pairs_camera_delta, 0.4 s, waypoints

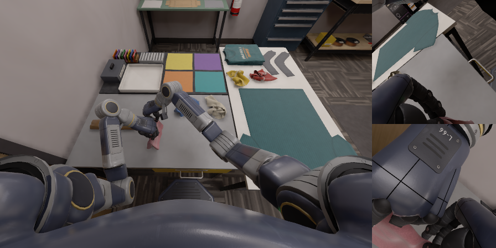R -171 -21 686, 0 49 87, -100 -1 0, 0, tips 17 36 125, 26 51 126, 4 51 125, -10 43 56, -22 42 51. L -171 64 638, 0 49 87, -100 0 0, 0, tips 14 -38 125, 24 -50 125, 8 -50 125, -10 -43 56, -22 -42 51. Base. Head 0 60. Camera 1530, 0 -50 -87

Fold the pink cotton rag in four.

R: position x=-57 y=+5 z=-2 rotation rx=+0.1 ry=-0.1 rz=+0.1 thumb thumb_x=+1 thumb_y=+26 thumb_z=-10 index index_x=-5 index_y=-12 index_z=-5 middle middle_x=+1 middle_y=-10 middle_z=-5 ring ring_x=+0 ring_y=+0 ring_z=+0 little little_x=+1 little_y=-1 little_z=+1 | L: position x=-56 y=+6 z=-2 rotation rx=-0.1 ry=-0.1 rz=+0.0 thumb thumb_x=+3 thumb_y=-26 thumb_z=-11 index index_x=-3 index_y=+10 index_z=-5 middle middle_x=-3 middle_y=+11 middle_z=-6 ring ring_x=+0 ring_y=+0 ring_z=+0 little little_x=+0 little_y=+0 little_z=+0 | base forward=+0 left=+0 turn_left=+0.0 | head pan=+0.1 tilt=+0.0
